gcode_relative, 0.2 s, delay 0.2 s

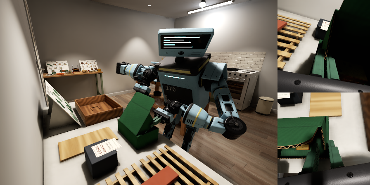R 492 -71 170, 61 -3 -79, 2 -100 6, 20. L 544 116 110, 97 -10 -24, -9 -100 3, 3. Base. Camera 1026 519 488, -66 -69 -30, -72 69 1

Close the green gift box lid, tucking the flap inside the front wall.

T1 G91 G1 X3.9 Y-11.4 Z10.7 A-3.6 B2.6 C12.2 S60.2
T2 G91 G1 X0.0 Y0.0 Z0.0 A0.0 B0.0 C0.0 S4.1
